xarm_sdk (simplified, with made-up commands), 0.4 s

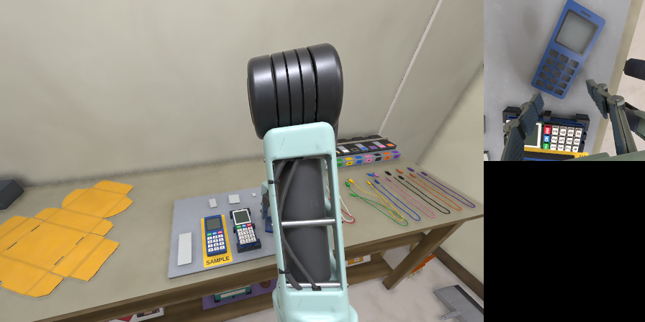R 411 -114 62, 0 0 -100, -94 -35 0, 80. Base. Camera 5 113 659, 79 -21 -57, -25 -97 0
arm.set_servo_cartesian([410.7, -113.6, 61.9, 179.9, 0.2, -69.7])
arm.set_gripper_position(494)
base.move(0.0, 0.0, 0.0)

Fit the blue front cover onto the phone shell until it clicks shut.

arm.set_servo_cartesian([414.1, -168.9, 51.2, 179.9, -0.1, -106.3])
